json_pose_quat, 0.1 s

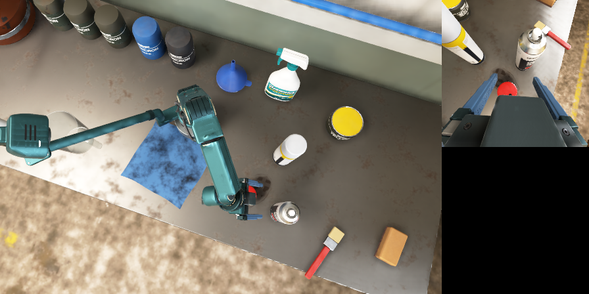R 349 49 1034, 26 49 -83, 88 -48 -1, 80. Camera 322 -69 1913, -19 10 -98, 44 90 1
{"arm": {"position": [0.349, 0.049, 1.034], "rotation": [0.149, -0.824, -0.487, -0.248], "gripper": 0.080}}

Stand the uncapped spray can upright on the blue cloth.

{"arm": {"position": [0.375, 0.053, 1.049], "rotation": [0.096, -0.864, -0.461, -0.180]}}
